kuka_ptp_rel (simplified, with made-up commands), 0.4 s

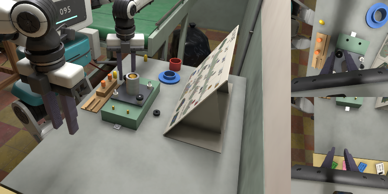R joints 133 51 -124 93 -65 91 114, 469 -321 188, 0 0 -100, 99 17 0, 35. L joints 105 24 -97 112 -77 85 -149, 371 55 93, 0 1 -100, 82 57 0, 35. Torso joints 328. Base. Camera 836 -555 577, -42 68 -61, 84 54 2

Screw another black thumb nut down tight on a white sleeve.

L: PTP_REL {A1 2.95, A2 -0.20, A3 -3.19, A4 0.01, A5 2.02, A6 -2.97, A7 42.36}
